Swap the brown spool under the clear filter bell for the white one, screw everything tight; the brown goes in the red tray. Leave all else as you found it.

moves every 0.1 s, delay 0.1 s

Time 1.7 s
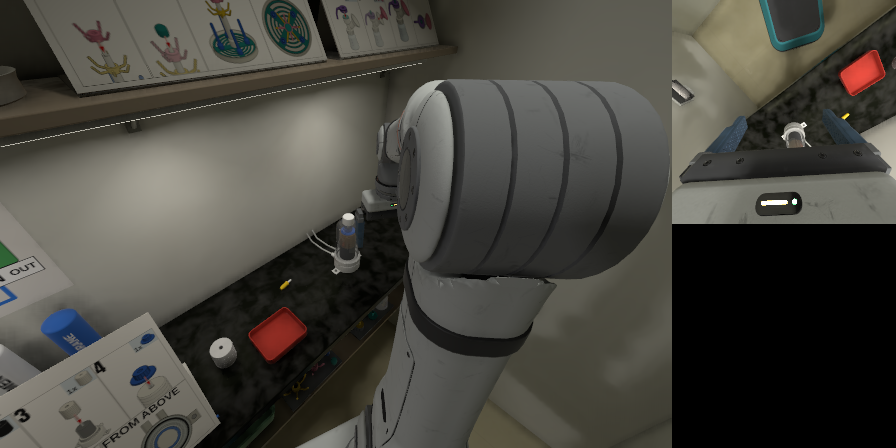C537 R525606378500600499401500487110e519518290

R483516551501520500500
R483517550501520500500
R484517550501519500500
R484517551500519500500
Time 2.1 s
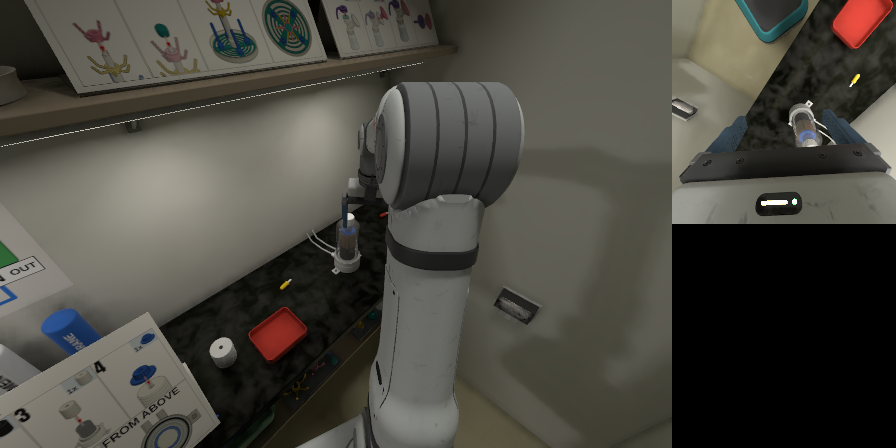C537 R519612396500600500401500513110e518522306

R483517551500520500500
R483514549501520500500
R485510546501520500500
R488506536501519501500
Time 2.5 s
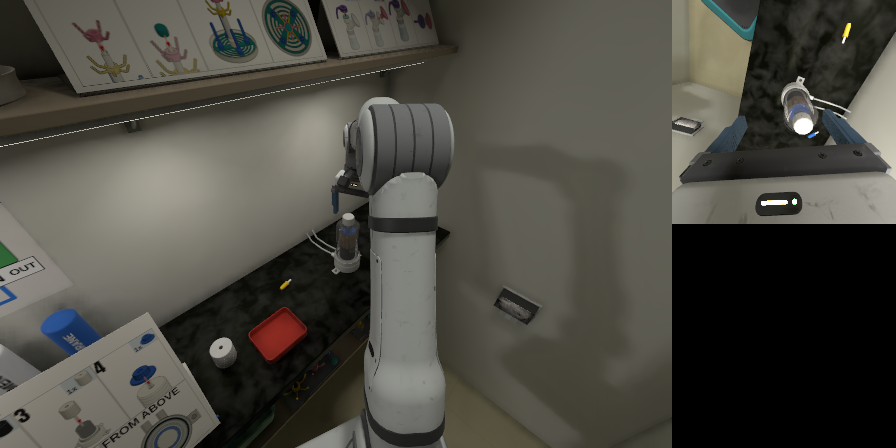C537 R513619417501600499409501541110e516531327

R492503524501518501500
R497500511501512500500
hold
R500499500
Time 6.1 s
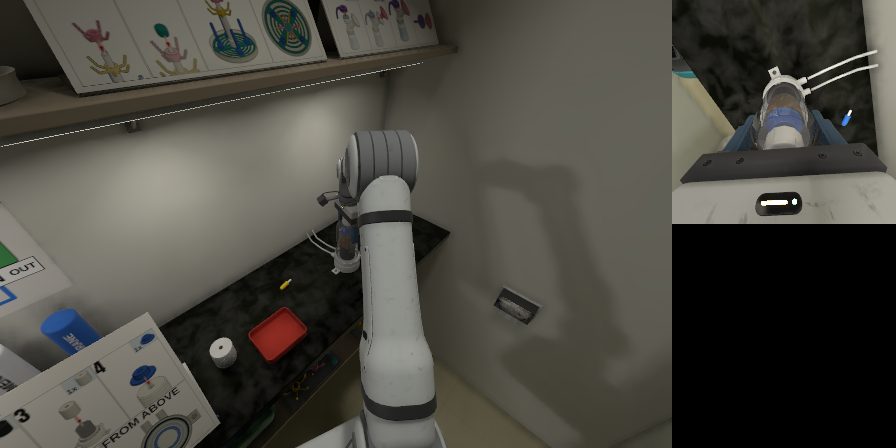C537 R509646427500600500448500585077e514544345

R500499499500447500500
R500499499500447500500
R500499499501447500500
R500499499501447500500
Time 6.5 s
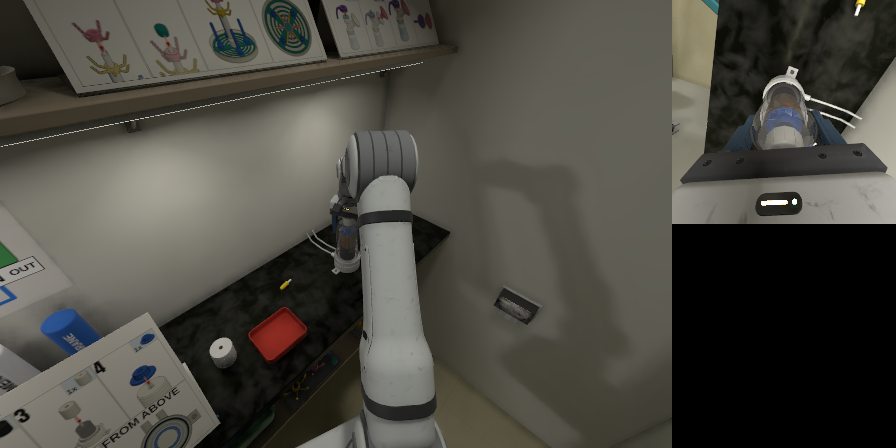C537 R509646427500600500403500526077e514544345

R501499499500447500500
R501499499500447500500
R501499499500448500500
R501500499500448500500
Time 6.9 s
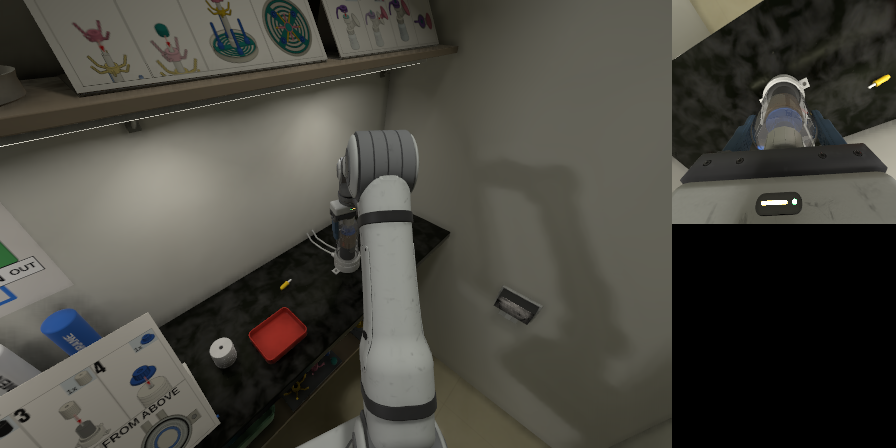C537 R509646427500600500413500451077e514544345

R501500499500447500500
R501500499500447500500
R501500499500448500500
R501500499500448500500
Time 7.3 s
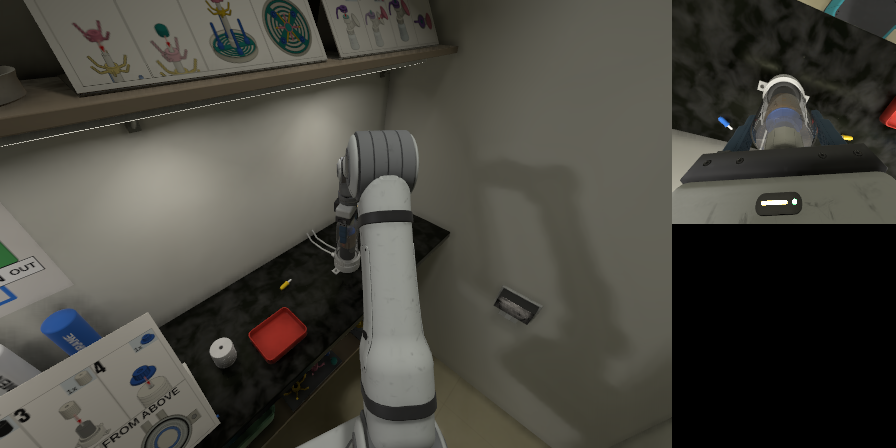C537 R509646427500600500470500404077e514544345

R501500499500447500500
R501500500501447500500
R501500500501447500500
R501500500501448500500
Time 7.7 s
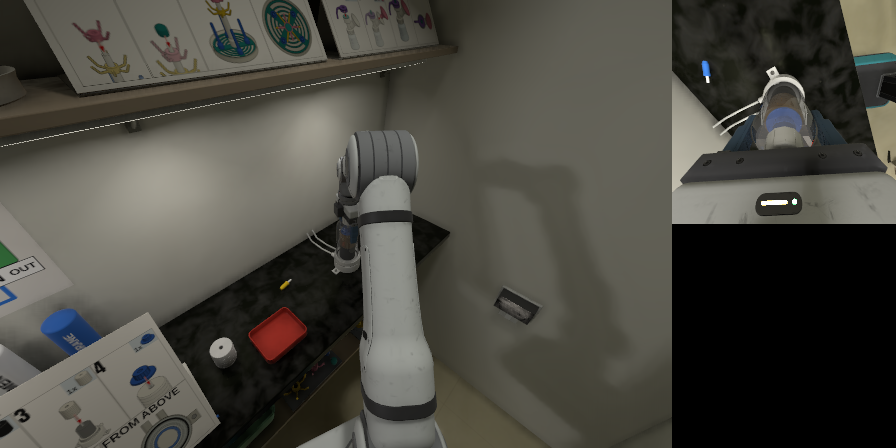C537 R509646427500600499545499410077e514544345

R501500500501448500500
R501500500501447500500
R501500500501450501511
R501500500501468501500
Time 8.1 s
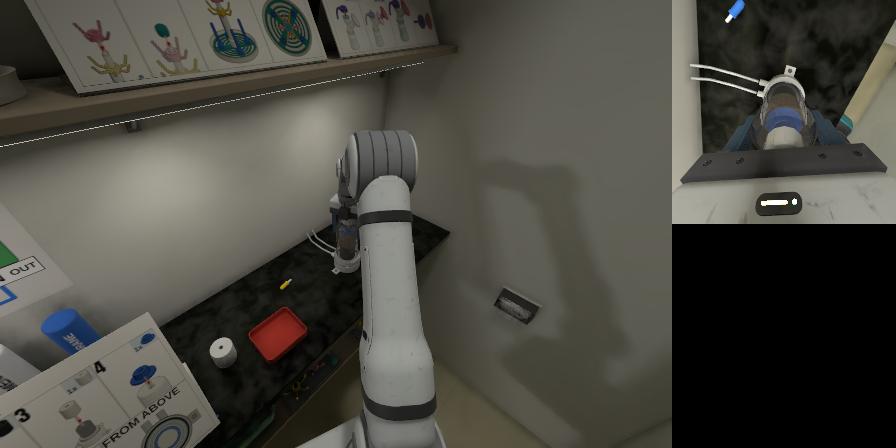C537 R509645427500600499594499466077e514544345

R501500500501492501500
R500500500500521501500
R499499500500544500500
R500500500500555500500
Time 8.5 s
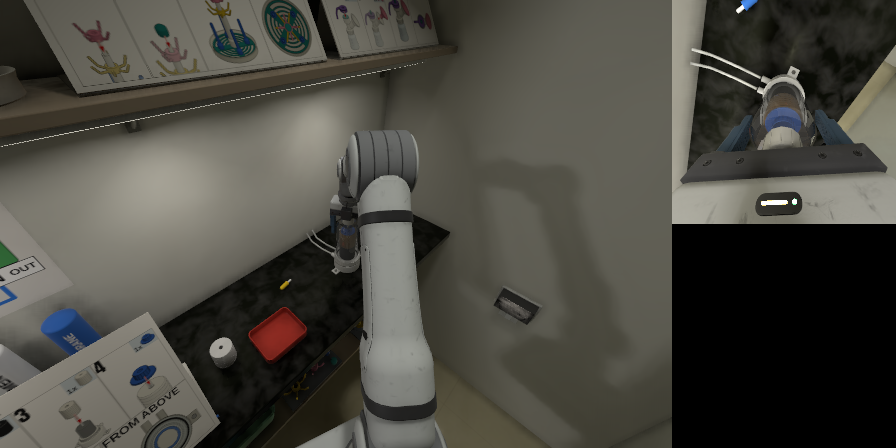C537 R509646427500600500593500463088e514544345

R500500499500557500500
R500499500500557500500
R500499500500557500500
R500500500500558500500
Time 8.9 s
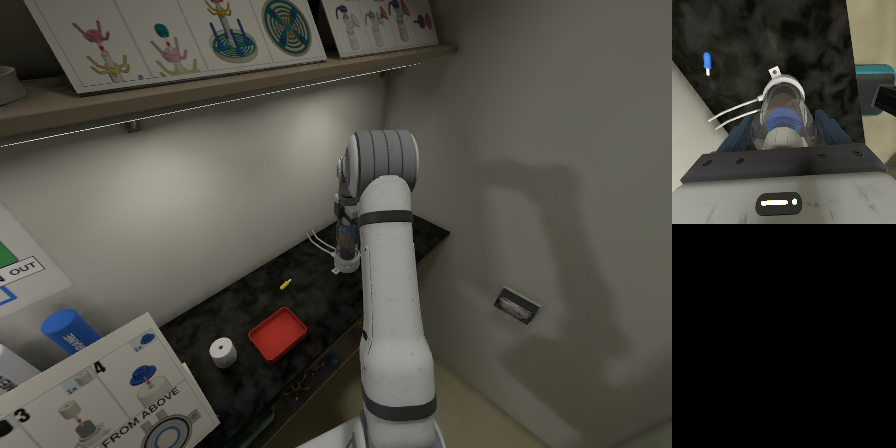C537 R509645427500600500536500407088e514544345

R500500500499558500500
R500500500499557500500
R500500500500557500500
R500500499500557500500
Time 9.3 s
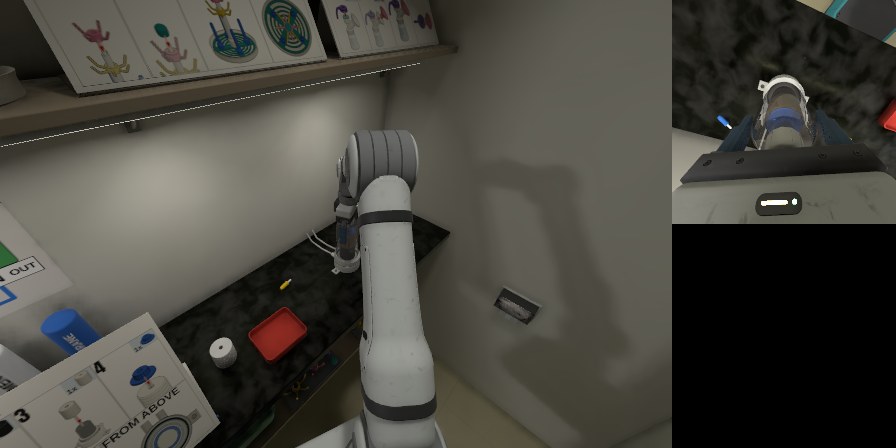C537 R509646427500600500454500411088e514544345

R500499500500557500500
R500500500500557500500
R500500500500557500500
R500500500500557500500
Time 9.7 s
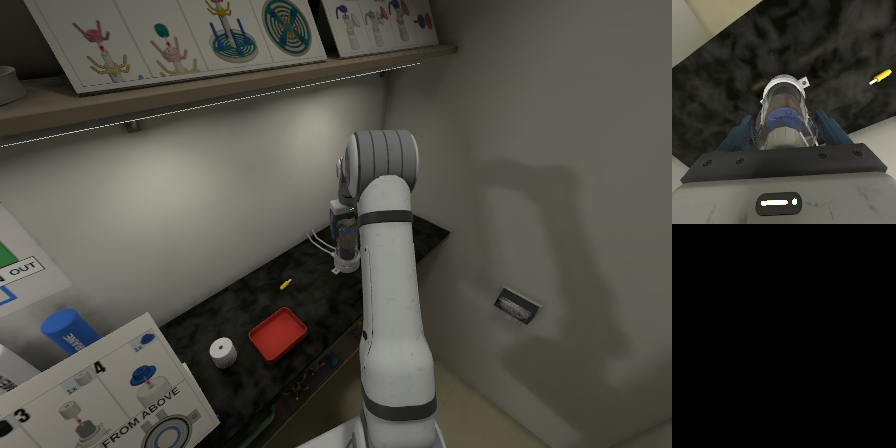C537 R509646427500600500403500474088e514544345

R500499500500557501500
R500500500499557501500
R500500500499557500500
R500500500500557500500
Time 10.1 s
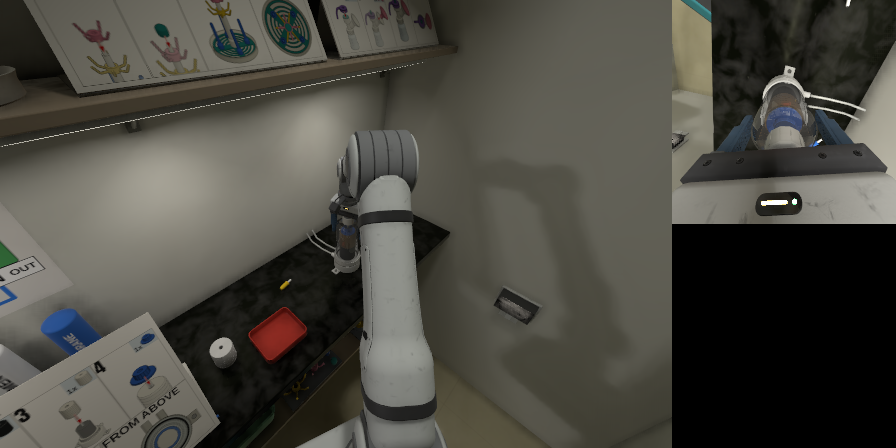C537 R509645427500600500416500554088e514544345

R500499499500558500500
R501499499500558500500
R501500500500557500500
R500500500500557500500
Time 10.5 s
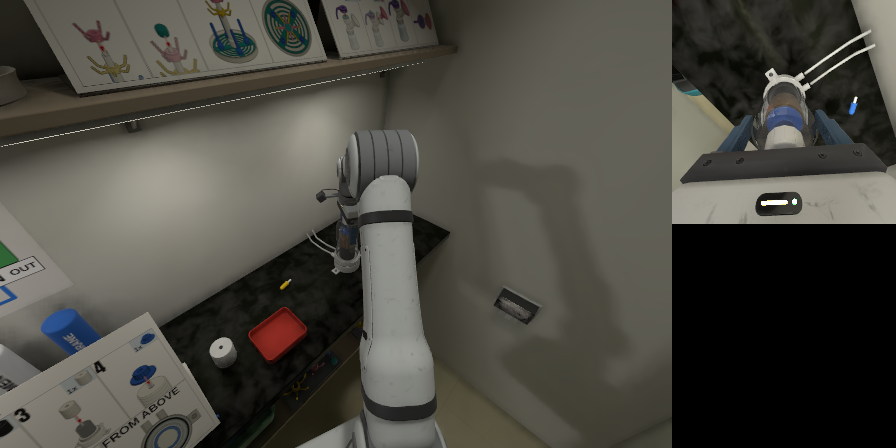C537 R509645427500600500484500599088e514544345

R500500500500557500500
R500500500500557500500
R500500500500557500500
R500499500499557500500
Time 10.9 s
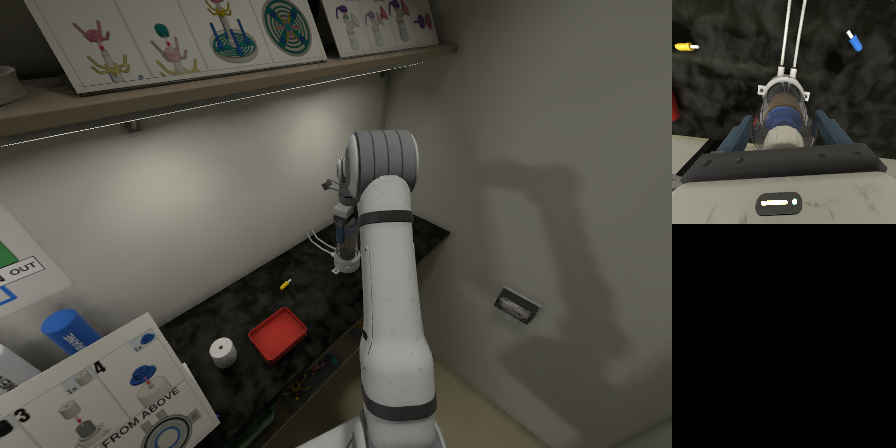C537 R510646427500600500562500578088e514544345

R500499500500553500500
R500500500500534500500
R500500499500513500500
hold
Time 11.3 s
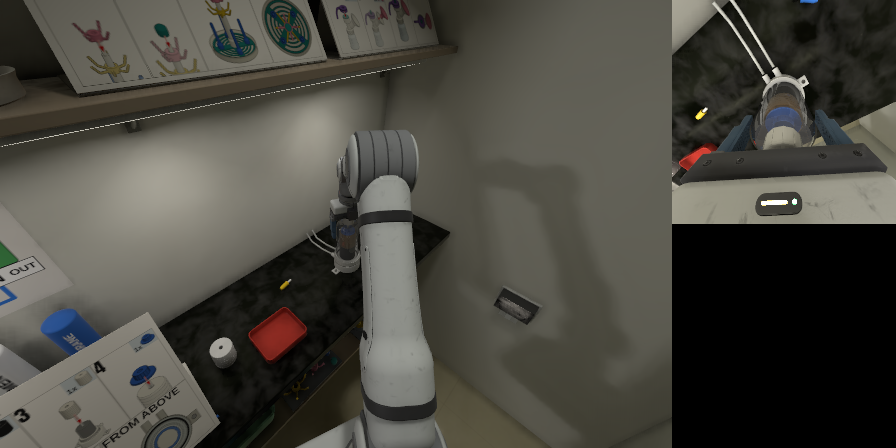C537 R509645427500600500596500528088e514544345

R500500500500500500482
hold
hold
hold
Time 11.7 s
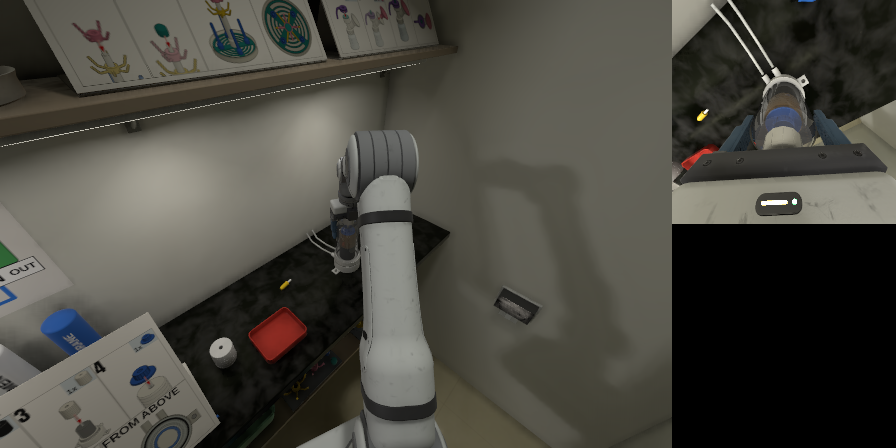C537 R509646427500600500596500528078e514544345

hold
hold
hold
R500499500500500500490
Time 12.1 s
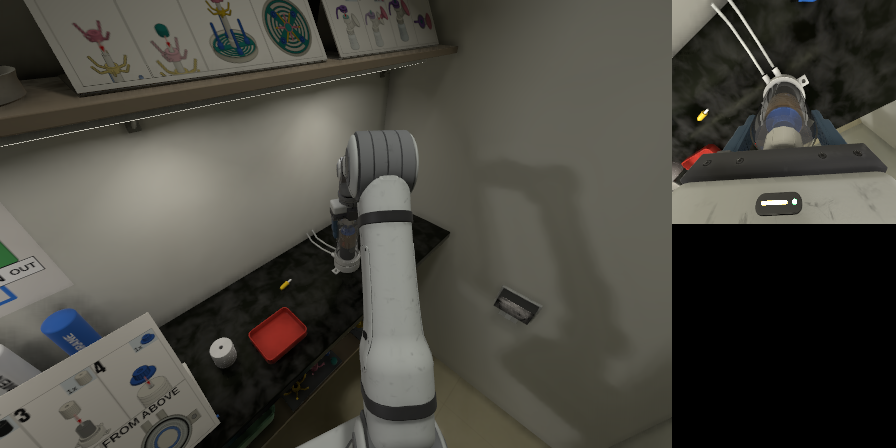C537 R509646427500600500596500528077e514544345

hold
hold
hold
hold
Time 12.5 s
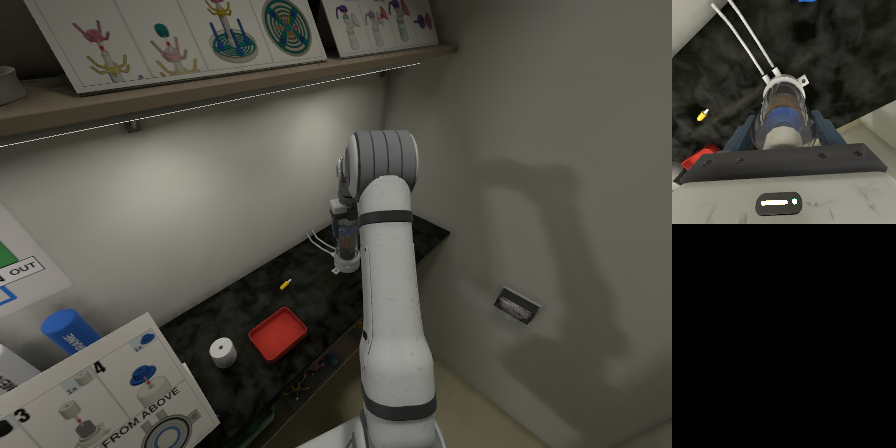C537 R509646427500600500596500528077e514544345

hold
hold
hold
hold
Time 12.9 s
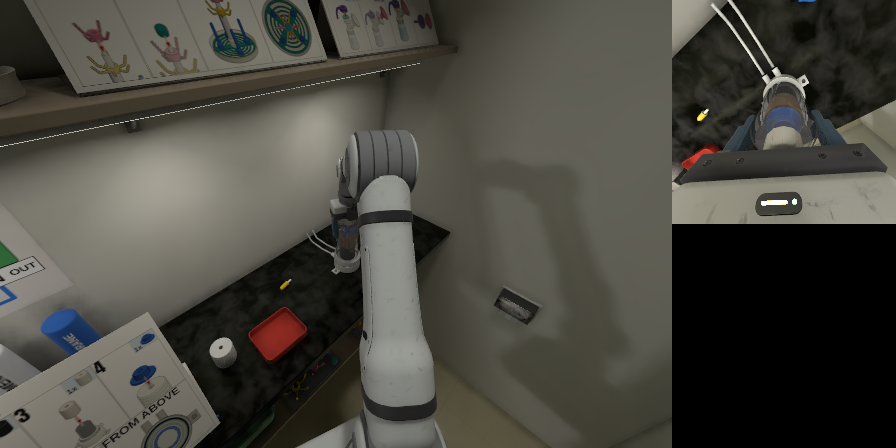C537 R509646427500600500596500528077e514544345

R500498500500477500500
R500498500500454500500
R500498500501443500500
R500498500501443500500
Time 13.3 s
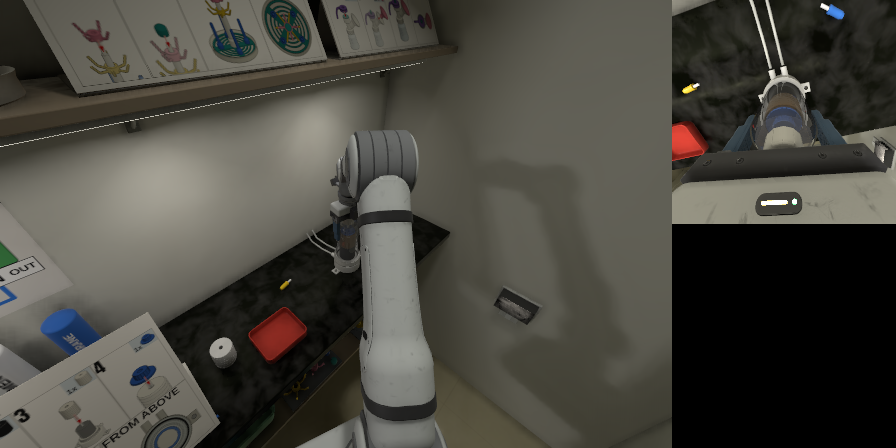C537 R509645427500600500576500565077e514544345

R500498500500443500500
R500498500500443500500
R500498499501443500500
R500498499501443500500
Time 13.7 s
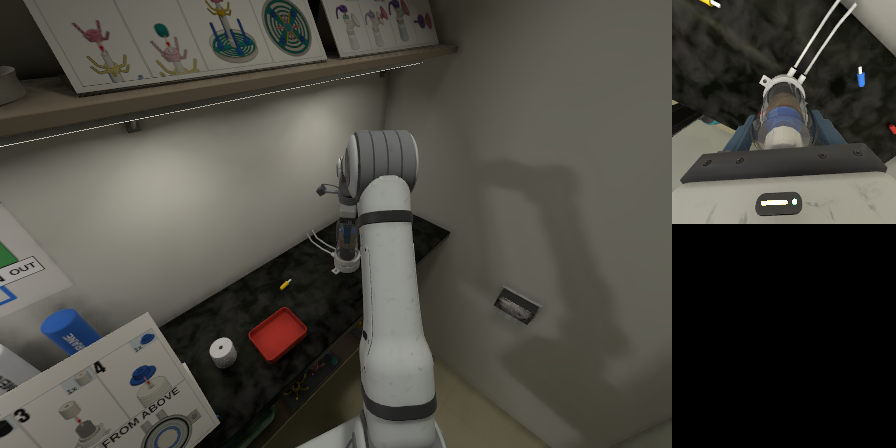C537 R509645427500600499503501600077e514544345

R500498499501443500500
R500498499501443500500
R500498499501443501500
R500498499501442501500
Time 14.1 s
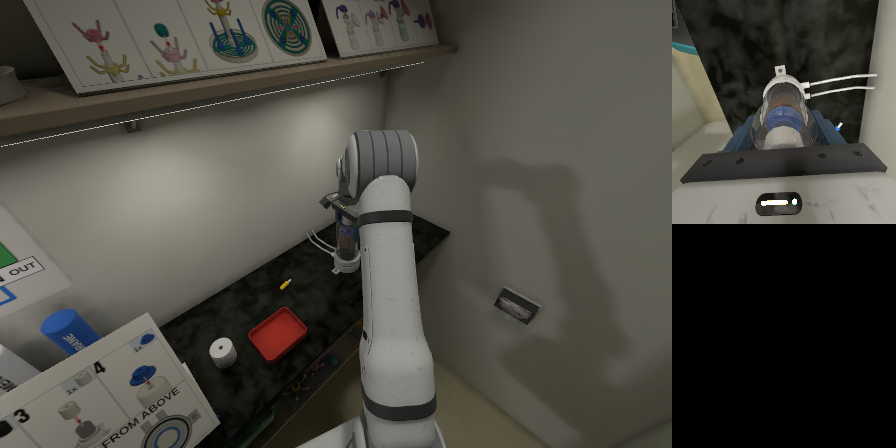C537 R509645427501600499428501570077e514544345

R500498499501443501500
R500498499501443501500
R500498499500443501500
R501498499500443501500
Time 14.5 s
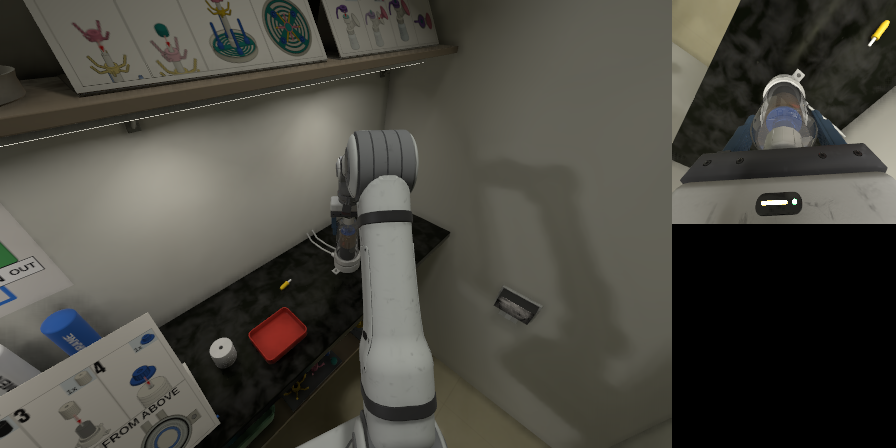C537 R509645427501600500400501493077e514544344

R501498499500443501500
R501498499500443501500
R501498499500443501500
R501498499500443500500
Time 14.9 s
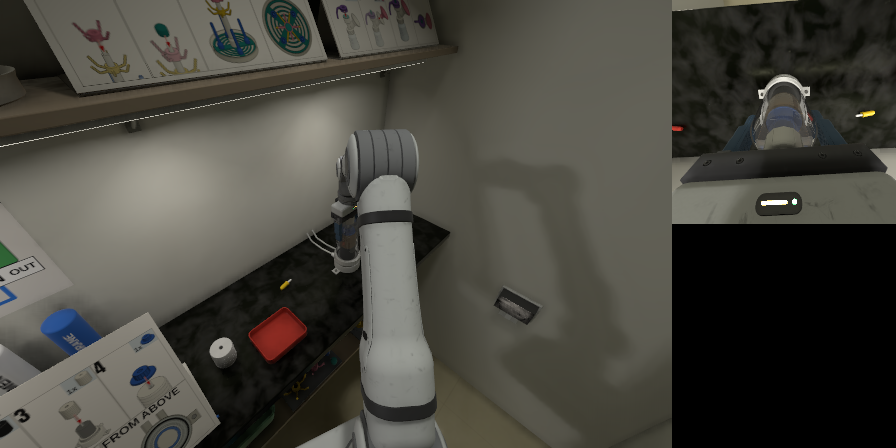C537 R509645427500600500446500416077e514544344

R501498499500443500500
R501498499500443500500
R501498499500443500500
R501498499500442500500
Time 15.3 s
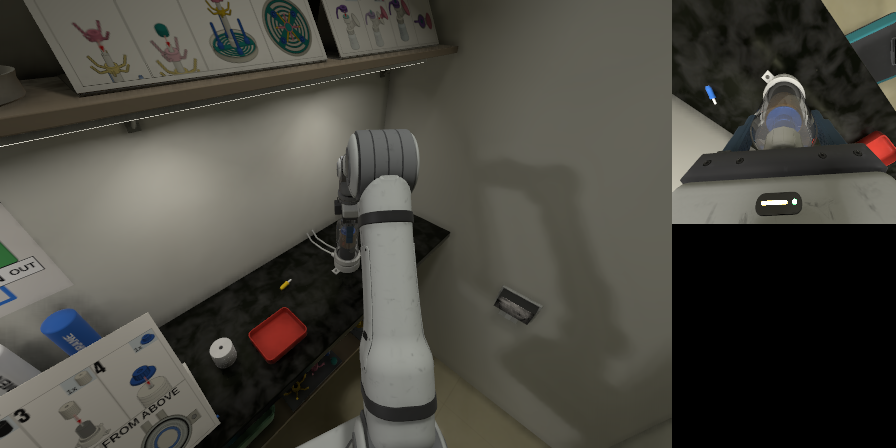C537 R509645427500600500516500401077e514544344

R501498499500442500500
R501498500500443500500
R501498500501443500500
R501498500501447500511
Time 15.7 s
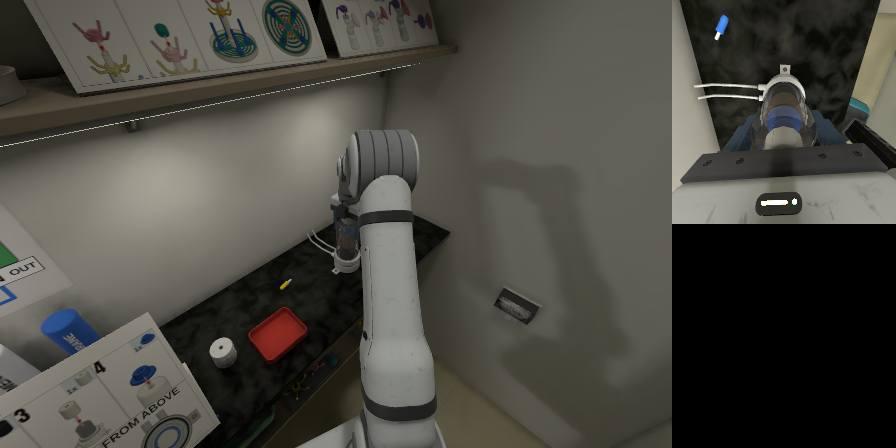C537 R509645427500600499584500446077e514544345

R501498500501466500500
R501498499500490500500
R500500499500520500500
R499500500500544500500
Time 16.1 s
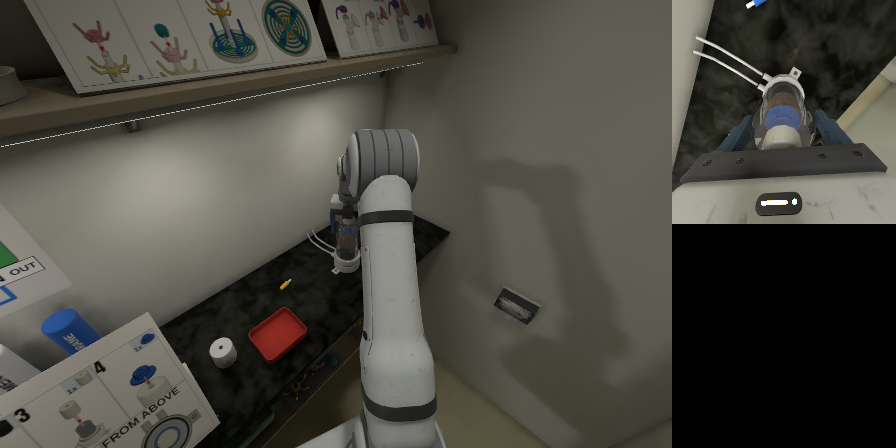C537 R510644427500600500598500479088e514544344

R500500500500555500500
R500500500500556500500
R500500500500556500500
R500500500499556500500
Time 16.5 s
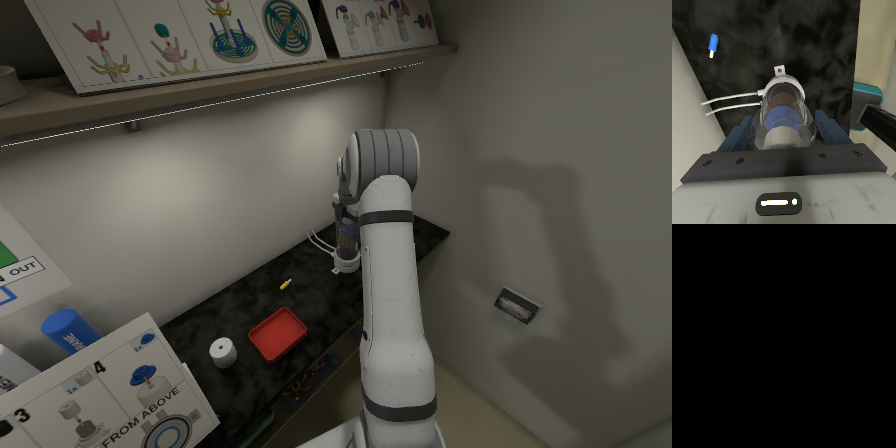C537 R509644427500600500555500417088e514543344

R500500500499556500500
R500500500500557500500
R500499499500557500500
R500499499500556500500
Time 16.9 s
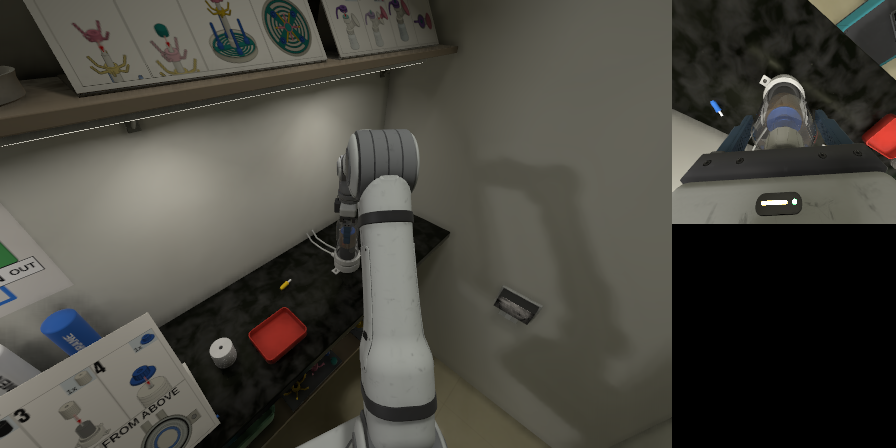C537 R509644427500600500476500403088e514544344

R500500500500556500500
R500500500499556500500
R500500500499556500500
R500500500500556500500
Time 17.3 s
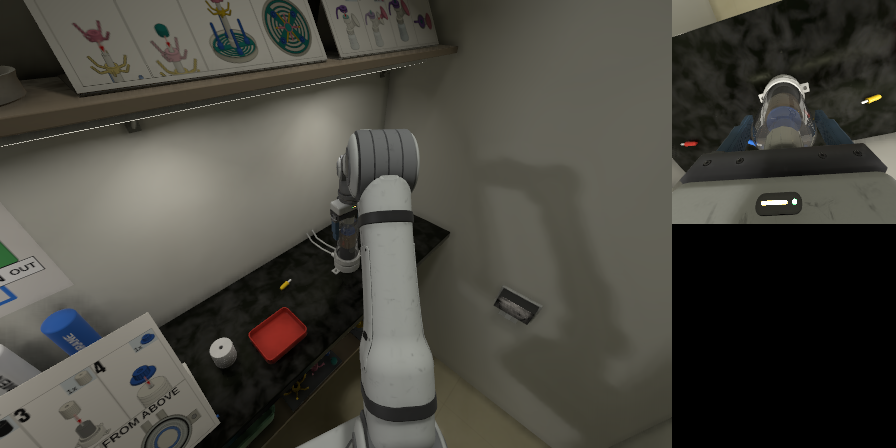C537 R509644427500600500413500451088e514543344

R500500500500556500500
R500499500500557500500
R500499500500557500500
R500500500500552500500
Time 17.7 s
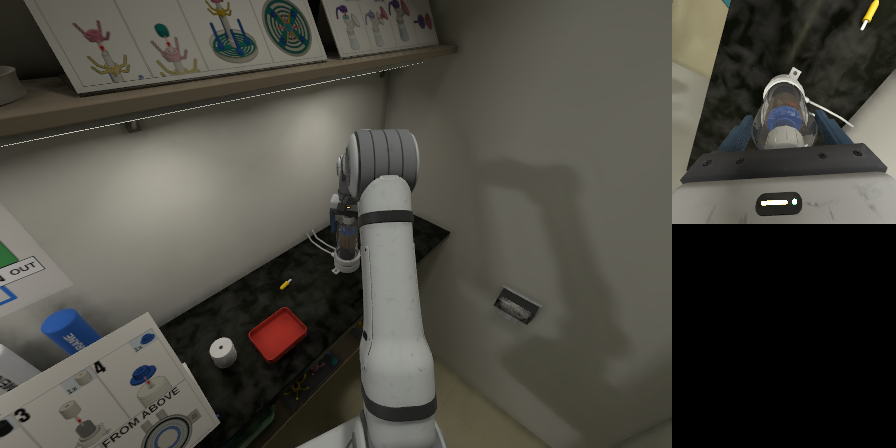C537 R509644427500600500405500531088e514544344

R500500499500533500500
R500500500500513500500
hold
R500500500500500500482
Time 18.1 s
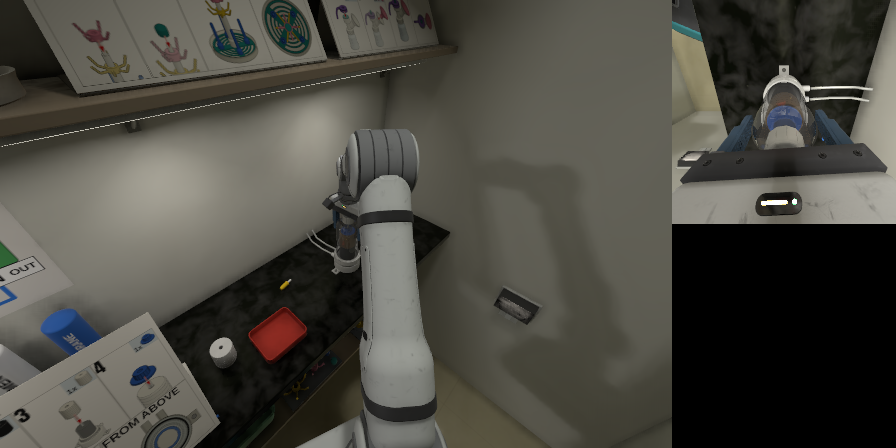C537 R509644427500600500425500566088e514544344

hold
hold
hold
hold
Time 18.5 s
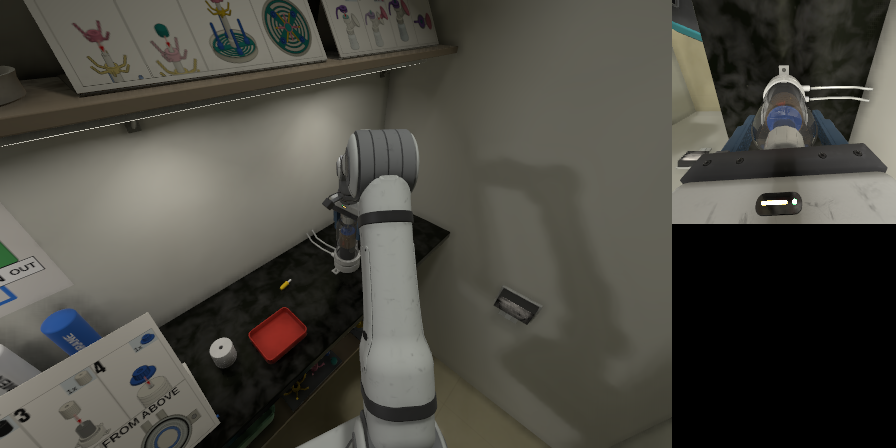C537 R509644427500600500425500566078e514544344

hold
hold
hold
R501499499500500500490
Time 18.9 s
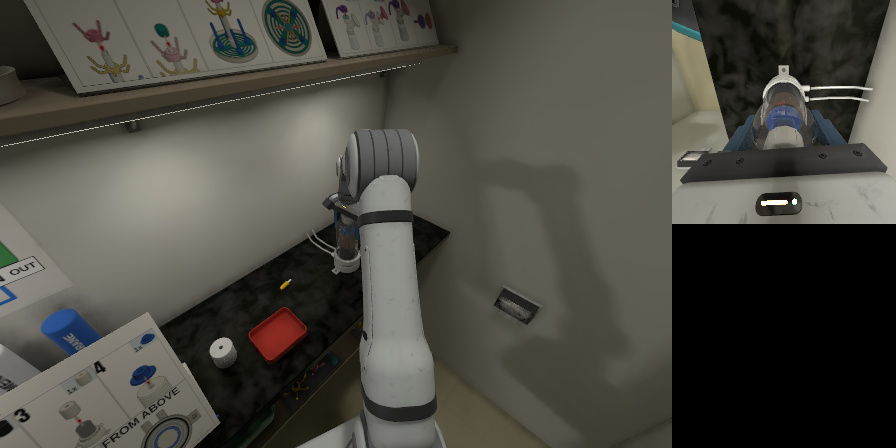C537 R509644427500600500425500566077e514544344

R501499499500496500500
R501499499500478500500
R501499499500459500500
R501498499500450500500
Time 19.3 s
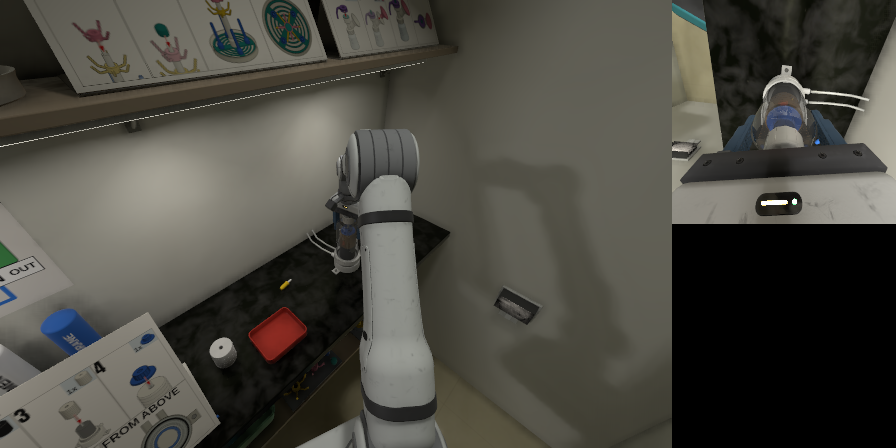C537 R509644427500600500413500549077e514543344

R501498499500447500500
R501498499500447500500
R501498499500447500500
R501497499500447500500
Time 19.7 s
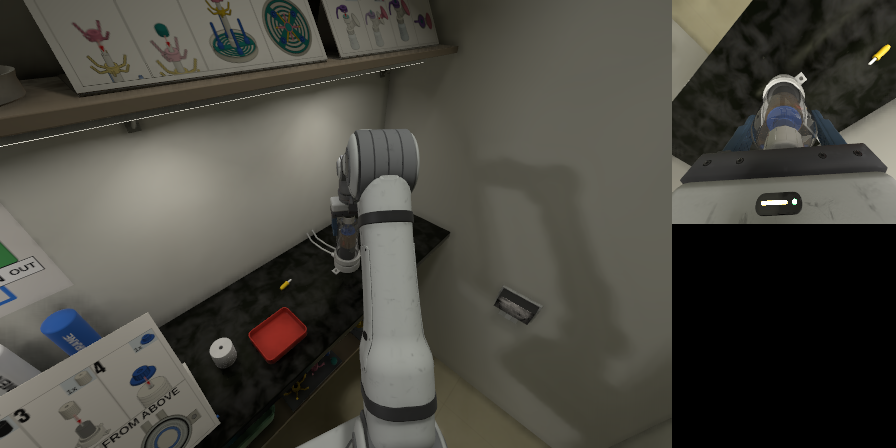C537 R509644427500600500403500476077e514543344

R501497499500446500500
R501497499500446500500
R501497499500447500500
R501496499500447500500
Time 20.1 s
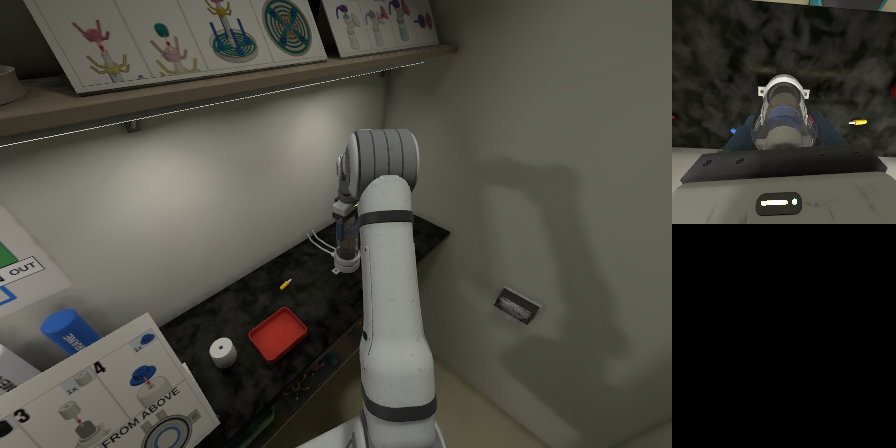C537 R509644427500600500448500415077e514543344

R501496499500447500500
R501496499500447500500
R501496499500446500500
R501496499500446500500
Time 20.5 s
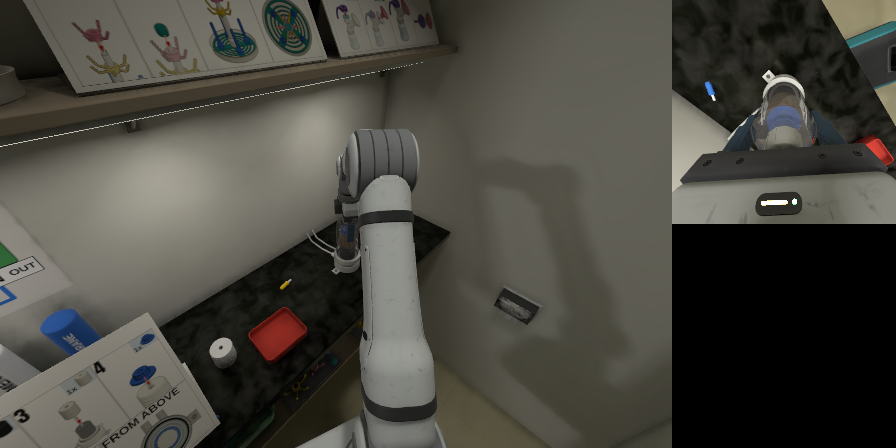C537 R509644427500600500521500402077e514543344

R501495499500450501500
R500496500500468501500
R500499500
hold
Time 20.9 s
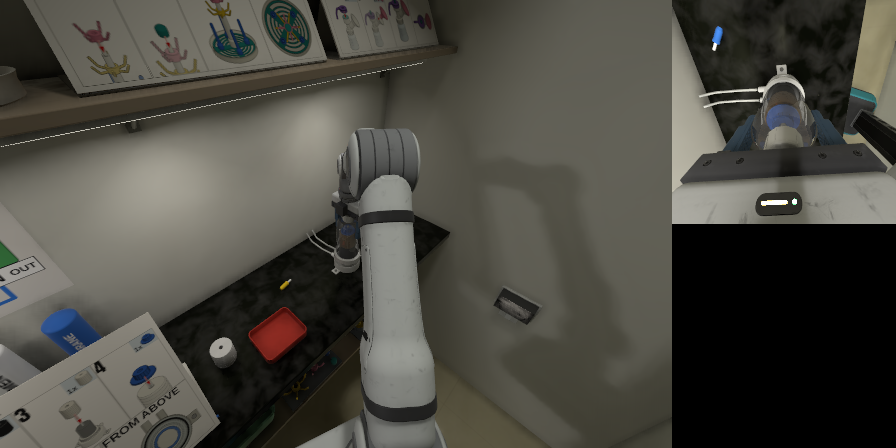C537 R509643427500600499571500429077e514543344

hold
R500493500501500500500
R500485500501501500500
R500473500500508500500
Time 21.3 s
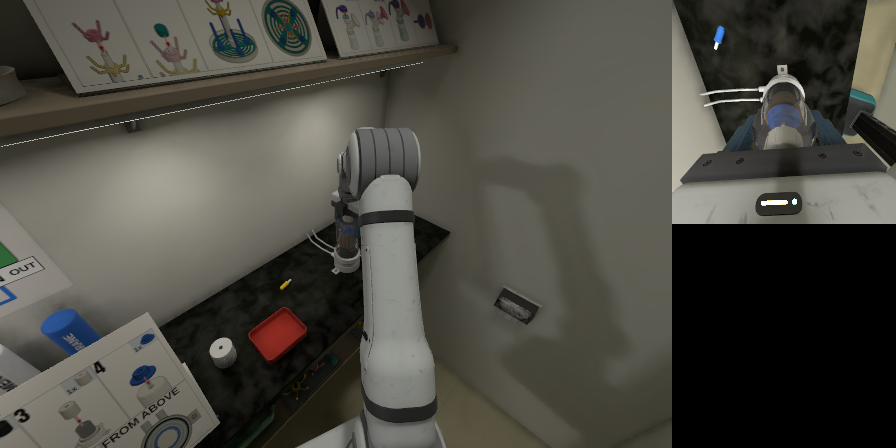C537 R509641427500600500571500429077e514543343

R500462499500516500500
R500452500500519500500
R500447500500519500500
R501446503499520500500
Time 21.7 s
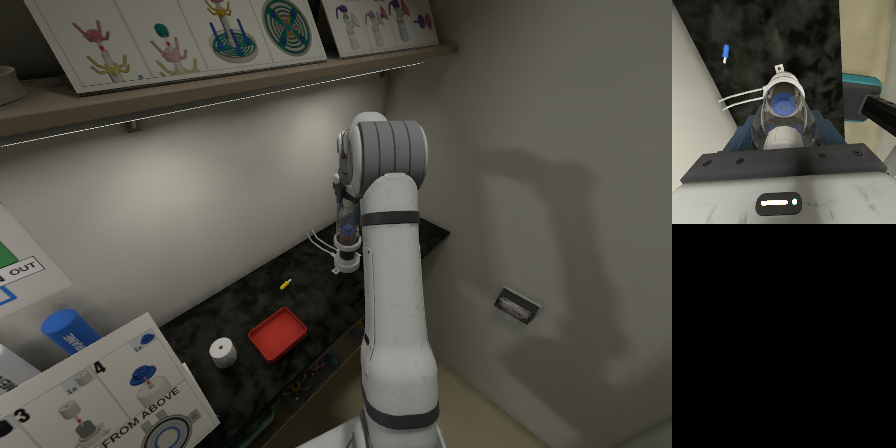C537 R509624427500600500554500416077e514539339

R504451507499520500500
R510465518500520500500
R516480530500520500500
R524499537500519500500
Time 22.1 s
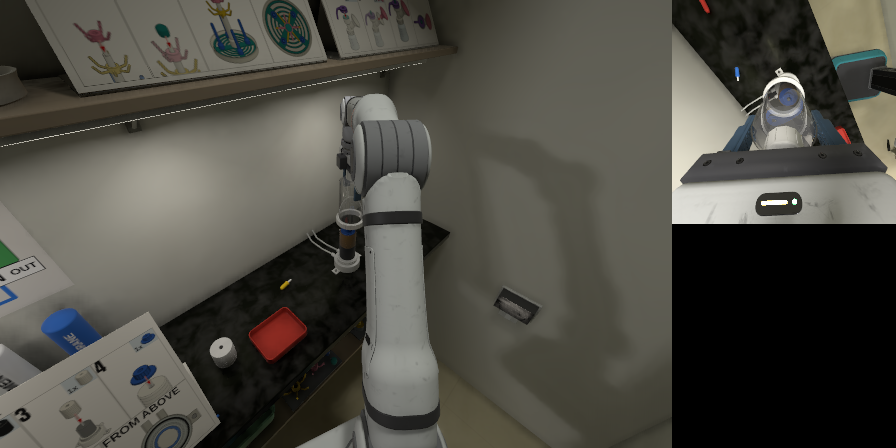C537 R512606432500600500527500404077e515538339

R531515537500519500500
R537527526500520500500
R539534515500520500500
R538538503501519500500
